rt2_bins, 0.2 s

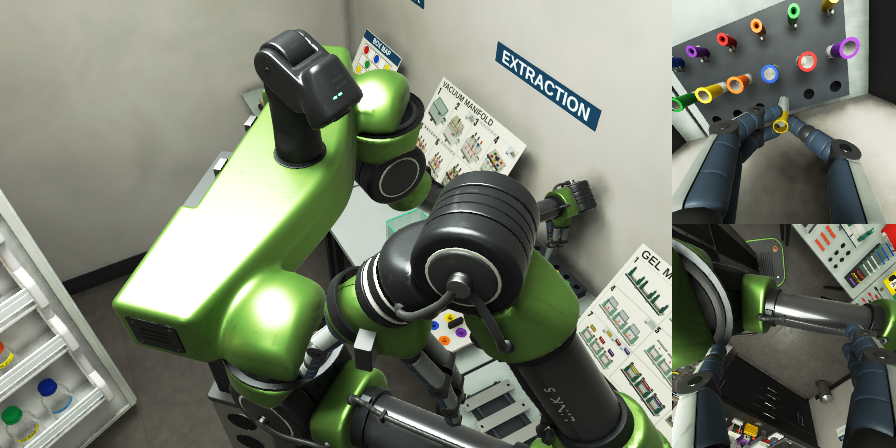R 210 -267 1637, 0 0 -100, 100 0 0, 126, tips 0 -75 146, 12 74 147, -12 74 147. L 457 696 905, 0 -2 -100, -35 94 -2, 4, tips 0 11 144, 12 -10 146, -12 -10 146. Base. Camera 290 -540 2148, -26 66 -71, 95 30 -7

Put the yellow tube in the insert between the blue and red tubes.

0 128 128 128 128 128 128 0 128 128 128 128 128 128 128 128 128 125 127 150 128 128 130 255 128 127 127 128 128 128 128 128 128 128 128 128
